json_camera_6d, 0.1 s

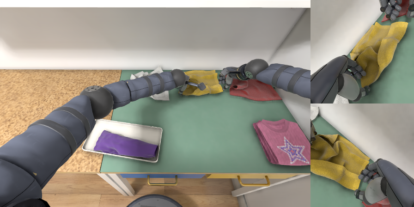R 344 -94 762, 0 59 81, -7 -81 58, 26, tips 15 26 125, 21 68 126, 4 67 125, -13 68 122, -27 70 110. L 142 -67 795, 3 55 84, -38 78 -50, 26, tips 15 -26 124, 21 -67 125, 4 -68 125, -12 -68 122, -27 -70 109. Base. Head 5 52. Camera 1401, 0 -62 -79
{"right": {"position": [0.344, -0.094, 0.762], "rotation": [-0.998, 0.052, -0.039, -0.065, -0.809, 0.584], "gripper": 0.026, "thumb": [0.015, 0.026, 0.125], "index": [0.021, 0.068, 0.126], "middle": [0.004, 0.067, 0.125], "ring": [-0.013, 0.068, 0.122], "little": [-0.027, 0.070, 0.110]}, "left": {"position": [0.142, -0.067, 0.795], "rotation": [0.925, 0.300, -0.231, -0.378, 0.782, -0.496], "gripper": 0.026, "thumb": [0.015, -0.026, 0.124], "index": [0.021, -0.067, 0.125], "middle": [0.004, -0.068, 0.125], "ring": [-0.012, -0.068, 0.122], "little": [-0.027, -0.070, 0.109]}, "base": [0.000, 0.000, 0.000], "head": [0.086, 0.906]}

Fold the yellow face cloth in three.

{"right": {"position": [0.344, -0.094, 0.762], "rotation": [-0.998, 0.052, -0.039, -0.065, -0.809, 0.584], "gripper": 0.027, "thumb": [0.015, 0.026, 0.125], "index": [0.021, 0.068, 0.126], "middle": [0.004, 0.068, 0.125], "ring": [-0.013, 0.068, 0.122], "little": [-0.027, 0.070, 0.110]}, "left": {"position": [0.143, -0.067, 0.795], "rotation": [0.925, 0.300, -0.232, -0.378, 0.782, -0.496], "gripper": 0.017, "thumb": [0.015, -0.031, 0.124], "index": [0.021, -0.062, 0.125], "middle": [0.004, -0.063, 0.125], "ring": [-0.012, -0.063, 0.122], "little": [-0.027, -0.065, 0.109]}, "base": [0.000, 0.000, 0.000], "head": [0.085, 0.906]}
